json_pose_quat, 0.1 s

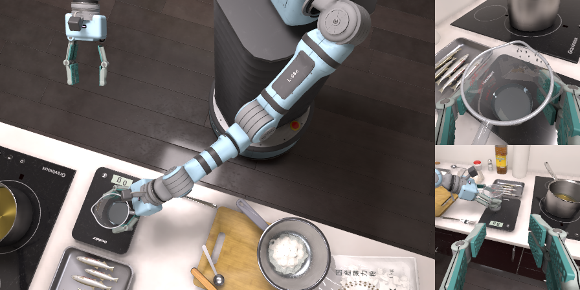R 590 -3 275, 45 74 -50, 85 -52 0, 60. L 697 292 98, 82 -12 -57, -22 -97 -11, 82. Camera 493 493 1189, -11 -21 -97, -89 46 0
{"right": {"position": [0.590, -0.003, 0.275], "rotation": [0.246, -0.755, -0.424, -0.436], "gripper": 0.060}, "left": {"position": [0.697, 0.292, 0.098], "rotation": [0.002, 0.876, -0.123, 0.466], "gripper": 0.082}}

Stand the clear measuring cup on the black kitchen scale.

{"left": {"position": [0.702, 0.274, 0.087], "rotation": [0.006, 0.875, -0.132, 0.466], "gripper": 0.073}}
